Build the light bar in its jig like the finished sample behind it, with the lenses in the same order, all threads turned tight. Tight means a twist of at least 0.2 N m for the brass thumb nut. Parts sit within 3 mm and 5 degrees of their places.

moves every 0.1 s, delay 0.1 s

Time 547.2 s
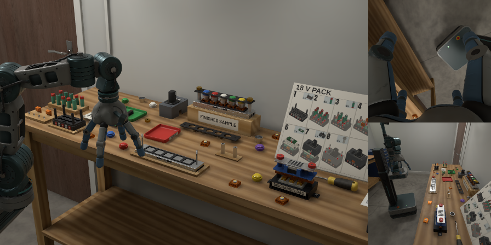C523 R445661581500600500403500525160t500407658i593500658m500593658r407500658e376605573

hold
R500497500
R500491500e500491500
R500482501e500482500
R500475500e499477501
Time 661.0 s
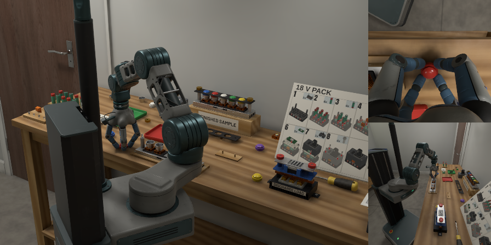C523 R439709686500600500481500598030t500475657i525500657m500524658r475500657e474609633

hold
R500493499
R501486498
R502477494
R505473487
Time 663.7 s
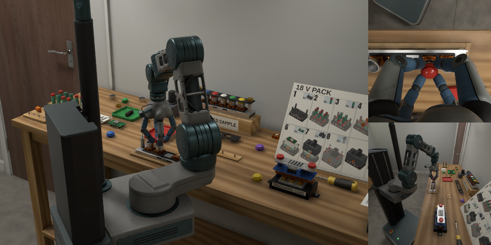C523 R476693665500600500481500598030t500475657i524500657m500524658r475500657e500593607

R500505499
R500505499
R500505500
hold
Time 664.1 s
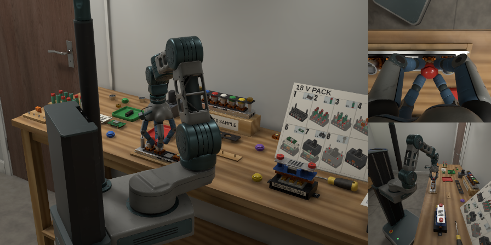C523 R476695665500600500481500598030t500475657i524500657m500524658r475500657e500594607

R500502500
hold
Rt500505498i492500497m500491496r508500497
Rt500501500i499500500m500499500r501500500
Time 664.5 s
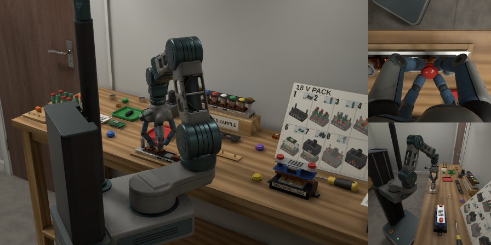C523 R476696665500600500481500598030t500475657i524500657m500524658r475500657e500594608

Rt500498500i502500500m500502500r498500500
Rt500496500i504500500m500504500r496500500
Rt500496500i504500500m500504500r496500500
Rt500497500
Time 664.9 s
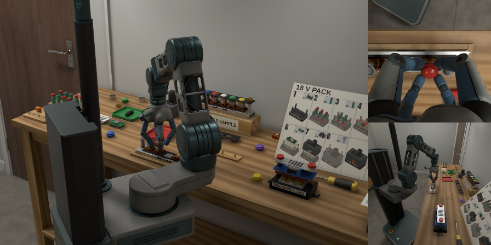C523 R476696665500600500481500598036t500472657i527500657m500527658r472500657e500594608

Ri502500500m500503500r498500500
Ri502500500
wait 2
R500493500
R499485501t500494500i506500500m500506500r494500500
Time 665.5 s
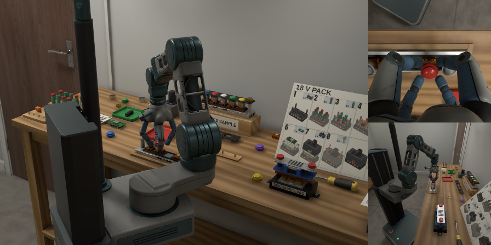C523 R476696665500600500481500598042t500470657i531500658m500531658r470500658e500594608

R491483508t500491500i509500500m500509500r491500500
R481486516
R468492524t500495500
R459496529
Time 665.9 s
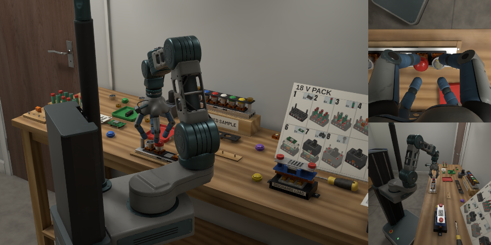C523 R470690670500600500481500598058t500461657i539500658m500538658r462500658e498594609

R454499530r499500500
R453500530
R454500530e469518530
R455501531
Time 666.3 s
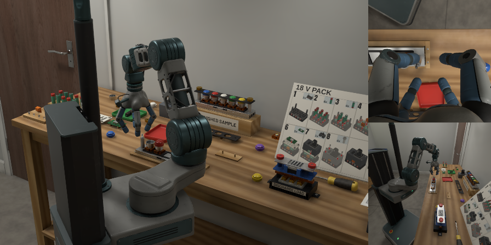C523 R448689684500600499481501598060t500460657i540500658m500540658r461500658e482601625

R457502533
R458503536
R462506539
R467509540
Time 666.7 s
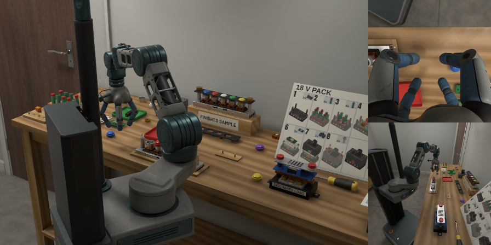C523 R432690697500600499481501598060t500460657i540500658m500540658r461500658e471608636

R474512537
R482514531
R491515521
R496513511
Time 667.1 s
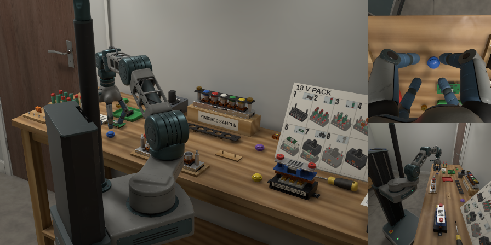C523 R422695712500600499481501598060t500460657i540500658m500540658r461500658e458620649

R499507504
R500502501
hold
hold
R501504500
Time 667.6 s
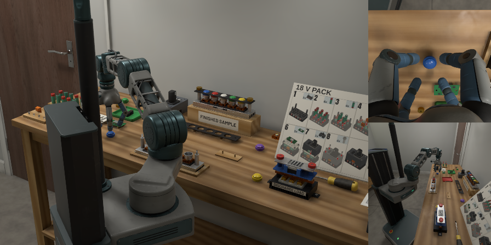C523 R422698714500600500481500598060t500460657i540500658m500540658r461500658e456623651

R501509501t500505500i494500500m500494500r505500500
R501514501
R501517501t500505500r505500500
R501517500i496500499m500496499r504500499
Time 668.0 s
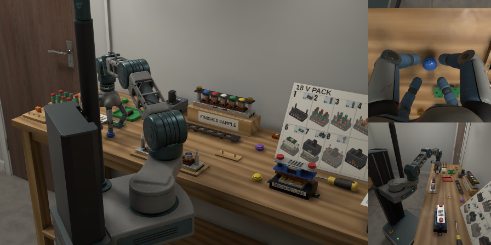C523 R422702714500600500481500598053t500464657i536500658m500536658r464500658e456625652

R500516500t500505498i491500497m500491497r509500497
R500511500t500501500i499500500m500500499r501500500
R500507500i502500500m500502500
Ri504500501
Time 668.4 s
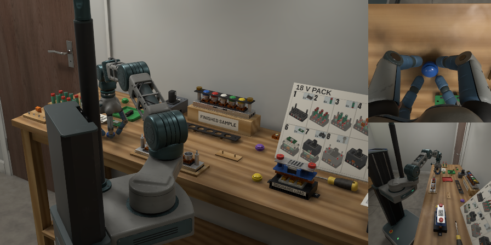C523 R422709714500600500481500598044t500468657i530500656m500530656r470500656e456627653

R500501499
hold
Rt500505500i496500500m500496500r505500500
hold
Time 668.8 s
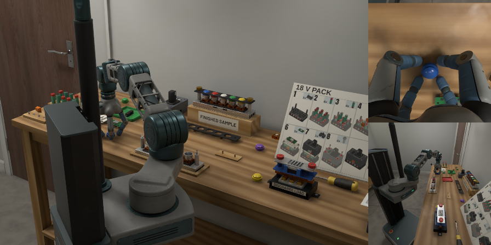C523 R422709714500600500481500598048t500466657i533500657m500534657r467500657e456627653

hold
Rt500505500i496500500m500496500r505500500
Rt500505500i496500500m500496500r505500500
hold
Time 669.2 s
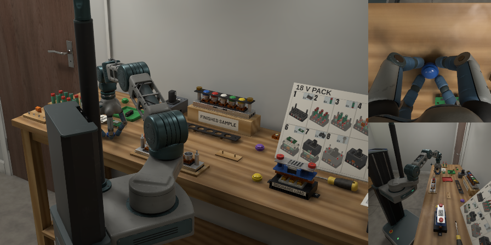C523 R422709714500600500481500598037t500473657i529500657m500529657r473500657e456627653

Rt500505500i496500500m500496500r505500500
Rt500502499i498500499m500498499r503500499
Rt500505497i493500497m500493497r508500496
Rt500508496i488500495m500488495r513500494
Ri487500494m500487494r514500493
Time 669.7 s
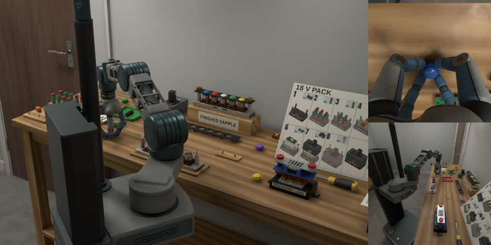C523 R422709714500600500481500598031t500476657i526500657m500527657r476500657e456627653

Rr513500494
Rm500488495
hold
Ri488500495
R500496500
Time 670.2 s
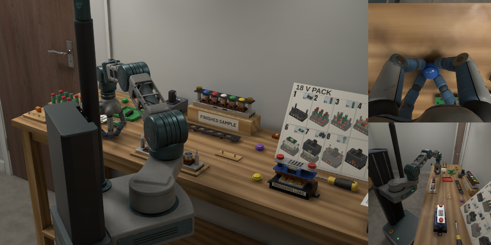C523 R422709714500600500481500598031t500476657i526500657m500526656r476500657e456627653

R501489500
R503479498
R505470495
R513466489
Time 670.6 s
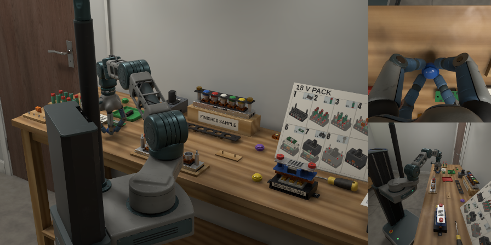C523 R423703714500600500481500598031t500476657i526500657m500526656r476500657e457625652

R523465482
R534469476e533473476
R540476472
R543485471
